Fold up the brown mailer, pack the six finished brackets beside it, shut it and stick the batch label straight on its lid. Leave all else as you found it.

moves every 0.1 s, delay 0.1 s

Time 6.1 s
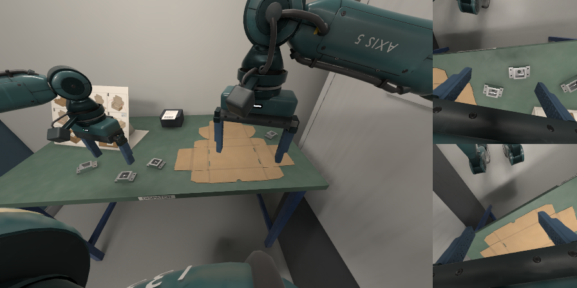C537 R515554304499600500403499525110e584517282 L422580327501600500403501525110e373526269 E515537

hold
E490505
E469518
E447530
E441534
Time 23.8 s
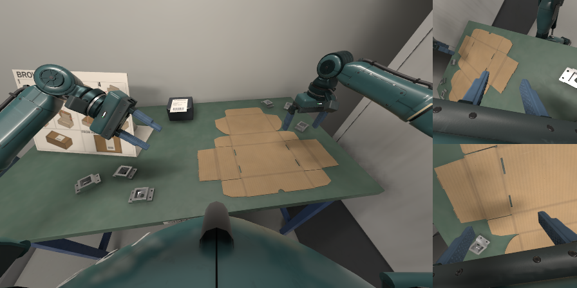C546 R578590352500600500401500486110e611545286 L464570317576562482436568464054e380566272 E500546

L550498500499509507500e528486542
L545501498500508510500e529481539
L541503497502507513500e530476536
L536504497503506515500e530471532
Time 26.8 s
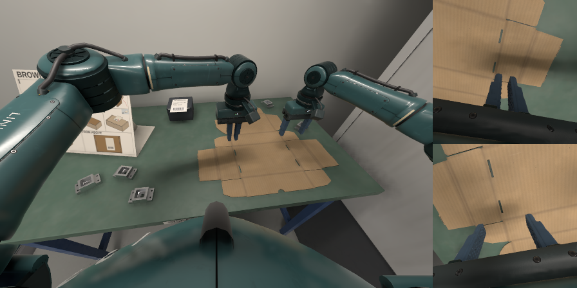C546 R572597351501600500401501486061e609548287 L516592339500600499401499486003e449531308 E500546

R500499500500500500460 L514512515501500499500
R500500500500499500460 L507506507
R500500500500499500462
hold
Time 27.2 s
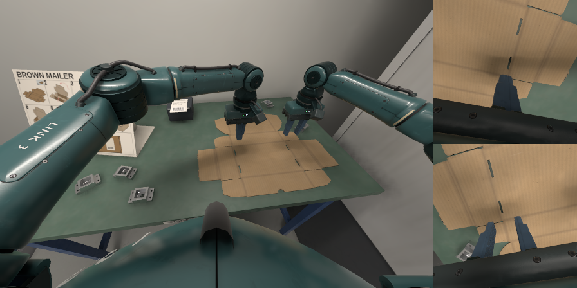C546 R572597351501600500401501486025e609548287 L520596344500600500401500486000e455534307 E500546

hold
hold
hold
R501516496500501501500 L500519498e499505500
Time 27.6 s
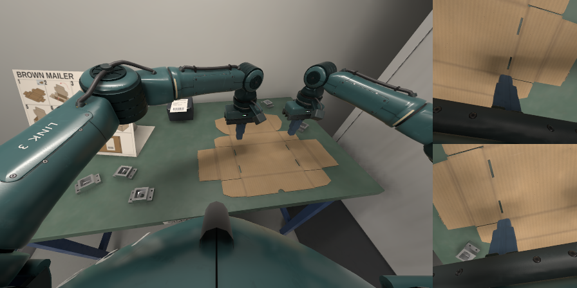C546 R572597351501600500401501486000e609548287 L520596344500600500401500486000e454534307 E500546

R502532492 L500537496
R502535493 L500540496
R500529496 L500533498
R500522498 L500524499
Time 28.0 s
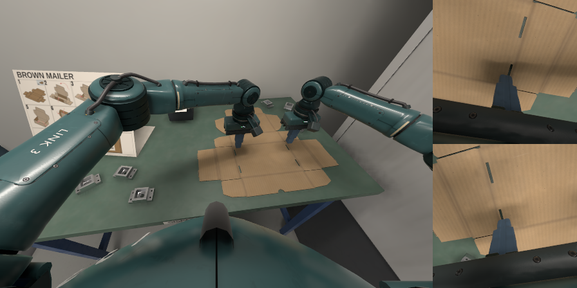C546 R572609349500600499401500486000e611553285 L520610342500600500401500486000e455541308 E500546

R500516499 L500518499
R500508500 L500510500
R500504501
R500504501500500500500
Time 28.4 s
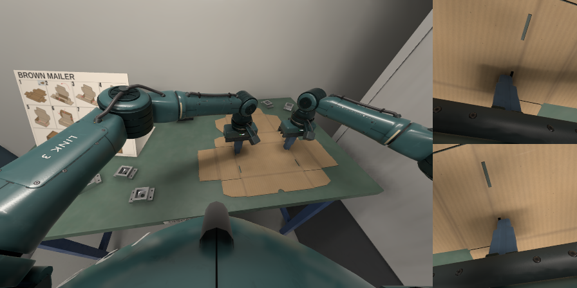C546 R573614349500600500401500486000e611555285 L520615343501600500401501486000e455543308 E500546

hold
R498504500 L498509499
R490504499 L490509498
R479504497 L479509497e479497503
R470504496 L469509496
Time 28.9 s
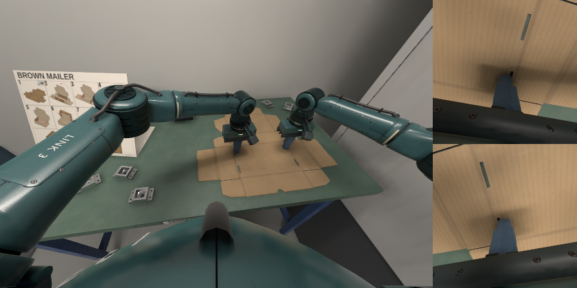C546 R568614348500600501401500486000e609555286 L517614342502600501401502486000e450542309 E500546

R469505496 L464508496
R468505495e488501511 L464508496
R467505495 L465508496
R467505495 L465507496
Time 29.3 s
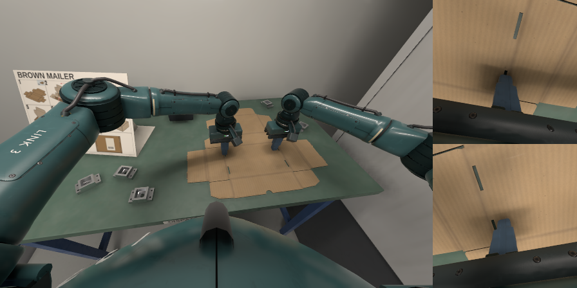C546 R556613347501600501401501486000e605556291 L504614340502600501401502486000e437540309 E500546

R467505495 L464507495
R467505495 L465507495e472496496
R469505495 L466506496
R472505496 L469506496
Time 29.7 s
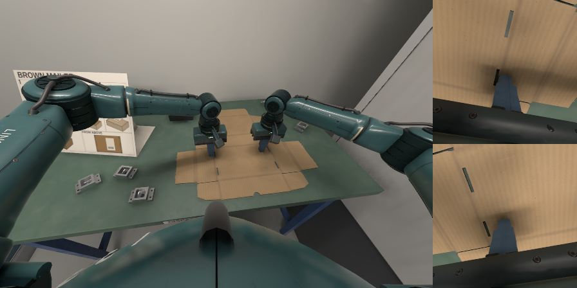C546 R542614345500600501401501486000e598557295 L491615338502600501401502486000e424538307 E500546

R476505496 L473506497
R485505497 L483506498
L491505499
R498505500
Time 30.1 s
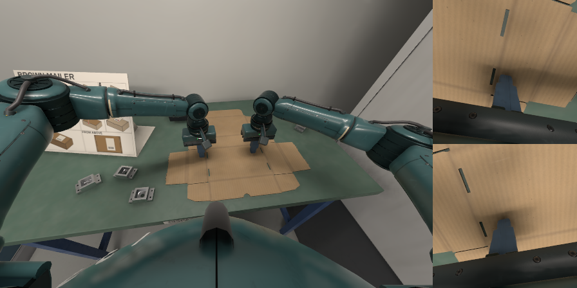C546 R536614343500600501401500486000e594558297 L485615338501600500401502486000e419538306 E500546

hold
R498505500 L495505499
R491505499 L489505499
R484505498 L481506498
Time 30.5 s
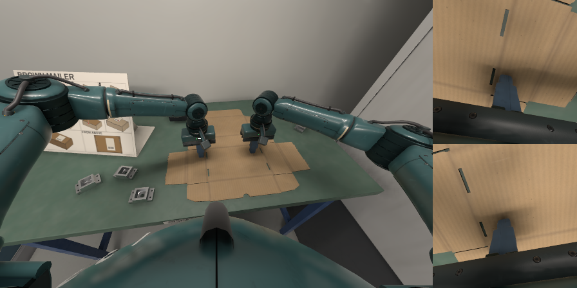C546 R535614343500600501401500486000e593558298 L483615337501600500401502486000e417537305 E500546

R480505498 L478506497
R482505498 L479506497
R488505499 L486506499
hold
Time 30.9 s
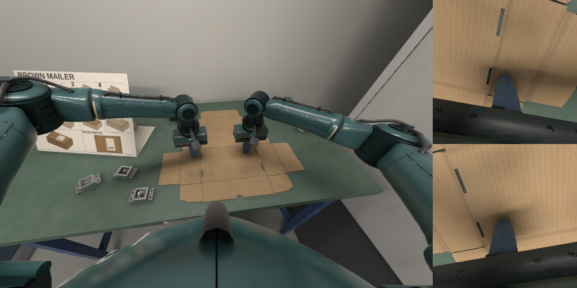C546 R528614343500600501401501486000e589559300 L477615337502600500401502486000e412537303 E500546

hold
hold
R505489504 L489489506e497489498
R514476509 L479476513e490483494
R526478517e512485497 L472478522e487491493
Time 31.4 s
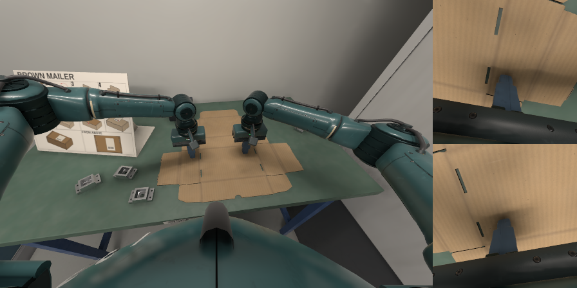C546 R530610343500600500401500486000e591556299 L473611338501600500401501486000e409533301 E500546

R536491522e513489495 L467493527500501500500
R540500524 L469509526
R540501525500501500500 L477518519
R539501524 L488520510
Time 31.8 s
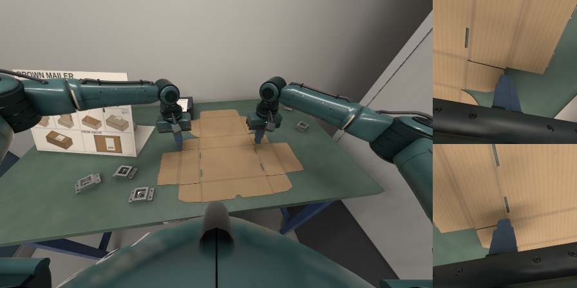C546 R548607354500600500401500487000e596553297 L459611349501600500401501487000e406536300 E500546

R536503522 L496519503
R529511517 L499512501
R519518511 L500505500
R509521506
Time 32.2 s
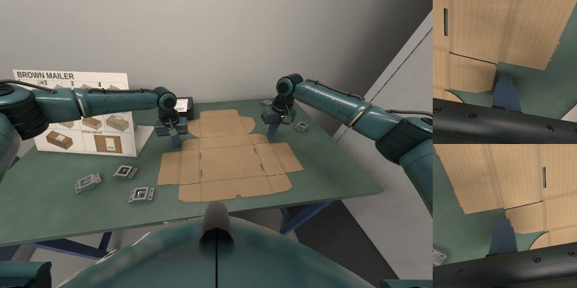C546 R559610361500600500401500487000e596554297 L458615351500600500401500487000e406538300 E500546

R502518502
R500510501
hold
hold
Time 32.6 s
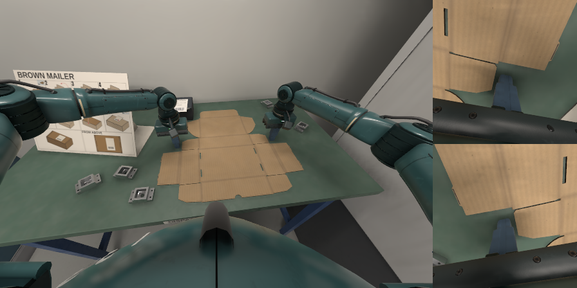C546 R561614362500600500401500487000e596556297 L458615351500600500401500487000e406538301 E500546

R496504501 L503504500
R493504501 L506504501
R490503501 L509503502
R490503501 L511503502
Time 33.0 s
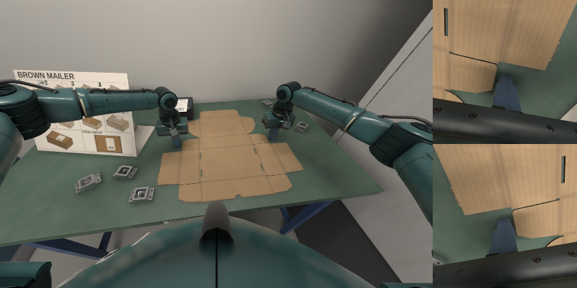C546 R559614362501600500401501487000e595556297 L459615351500600500401500487000e407538301 E500546

R494503500 L509503501
R497502500500500502500 L506503500500501498500
R497500500499500509500 L505501500501501491500
R497498500498500517500 L505499500502500484500
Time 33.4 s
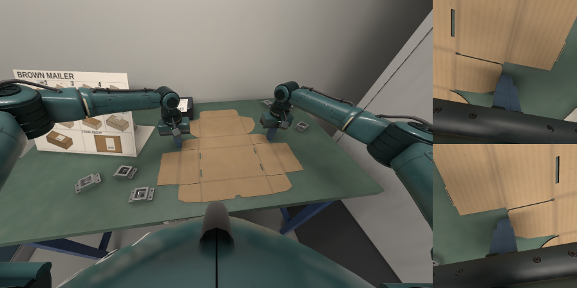C546 R558614362496600499401496487000e595556297 L460615351504600500401504487000e406539300 E500546

R497497500498500520500e511504492 L505498500503500480500
R497495500498500519500 L505496500503500480500
R496491500498500515500 L506492500502500484500
R494488499499500510500 L506487500501501490500
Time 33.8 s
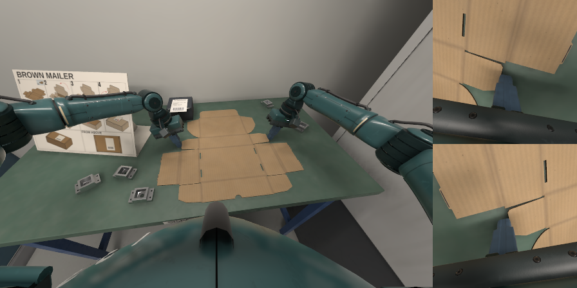C546 R558612362471596496405470488000e599558294 L461613351529595504405530488000e396543294 E500546

R492485499 L508484500501501495500e497494498
R490484499 L510483500e501491501
R487483498 L513484500e504492504
R487486498 L513487501500500499500e505495503
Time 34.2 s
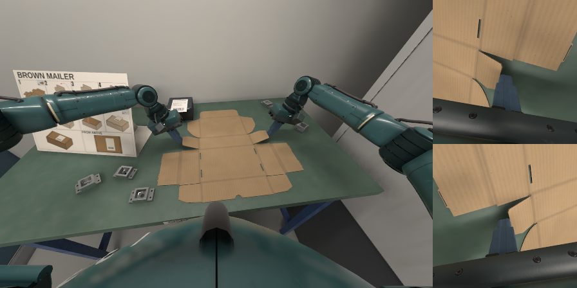C546 R555606362467594496406467489000e599556294 L463607351533594504406533488000e395541294 E500546

R490492499499499502500 L511492500e504497503
R494498499 Le503498502
hold
R497502499500500500500
